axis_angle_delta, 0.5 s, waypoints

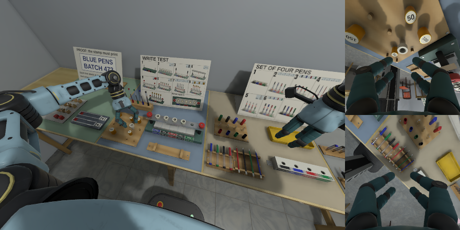R 391 -278 258, 0 0 -100, 76 -65 0, 30, tips 19 -23 131, 19 23 131, -19 24 131, -19 -23 131. L 414 326 85, -35 -35 -87, 71 -71 0, 39, tips 19 27 131, 19 -27 131, -19 -27 131, -19 27 131. Base. Head 15 50. Camera 128 20 566, 62 17 -77, 26 -97 0

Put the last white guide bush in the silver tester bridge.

right position: 0.0 0.0 0.0; gripper: 3.0; thumb: 0.0 -0.1 0.1; index: 0.0 0.1 0.0; middle: 0.0 0.0 0.0; ring: 0.0 0.0 0.0
left position: 0.0 -0.1 -3.2; thumb: 0.0 0.0 0.0; middle: 0.0 0.0 0.0; ring: 0.0 0.0 0.0
base: 0.0 0.0 0.0
head: 0.0 -0.1
